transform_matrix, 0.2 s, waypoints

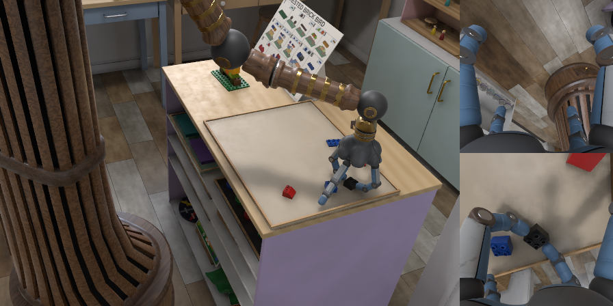R 334 -791 798, 0 0 -100, -33 -94 0, 37, tips 0 -28 163, 145 0 158, 0 28 162, -145 0 158. L 429 492 641, 0 0 -100, 85 -53 0, 195, tips 0 110 179, 110 0 179, 0 -110 179, -110 0 179. Base. Camera -848 -930 1787, 71 33 -62, 46 -89 5
right matrix: 0.945 -0.328 -0.002 0.334 -0.328 -0.945 -0.002 -0.791 -0.001 0.003 -1.000 0.798; gripper: 0.037; thumb: 0.000 -0.028 0.163; index: 0.145 0.000 0.158; middle: 0.000 0.028 0.162; ring: -0.145 0.000 0.158
left matrix: 0.531 0.847 -0.001 0.429 0.847 -0.531 0.001 0.492 0.001 -0.001 -1.000 0.641; gripper: 0.195; thumb: 0.000 0.110 0.179; index: 0.110 0.000 0.179; middle: 0.000 -0.110 0.179; ring: -0.110 0.000 0.179
base: 0.000 0.000 0.000

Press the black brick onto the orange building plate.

right gripper: 0.034; thumb: 0.000 -0.025 0.163; index: 0.146 0.000 0.158; middle: 0.000 0.026 0.163; ring: -0.146 0.000 0.157
base: 0.000 0.000 0.001
